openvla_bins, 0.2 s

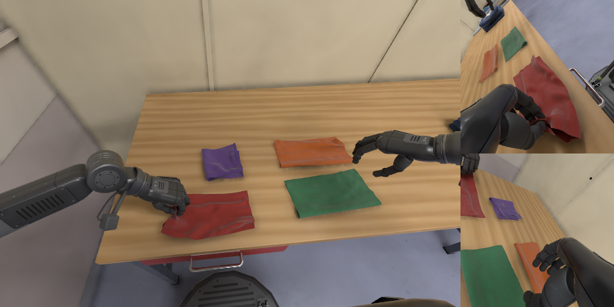R 361 32 515, -13 53 84, -71 -64 29, 41, tips 14 19 124, 21 75 125, 4 75 126, -13 76 122, -28 78 109. L -158 164 558, -4 64 77, -99 8 -11, 0, tips 17 -44 122, 22 -58 126, 4 -57 125, -12 -52 122, -28 -54 109. Base. Head -6 49. Camera 1389, 0 -64 -77

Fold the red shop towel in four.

128 128 128 128 128 128 109 128 128 128 128 128 128 128 128 128 128 128 128 128 128 128 137 119 119 127 120 134 1 128 127 128 128 128 128 128 128 128 128 128 128 128 128 128 128 128 128 128 128
